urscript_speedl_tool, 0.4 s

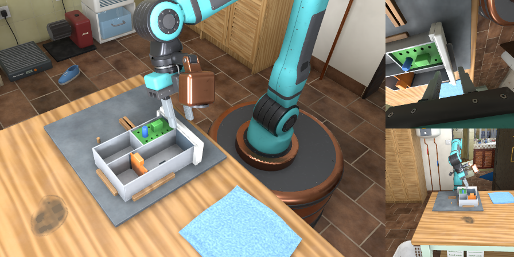R 8 562 596, 25 92 -31, 77 1 64, 37. Camera 659, 4 70 71, 100 -6 0

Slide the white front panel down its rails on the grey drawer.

speedl(in_tool([-0.056, 0.053, -0.145, 0.00, 0.00, 0.00]), a=5)
rq_move(139)
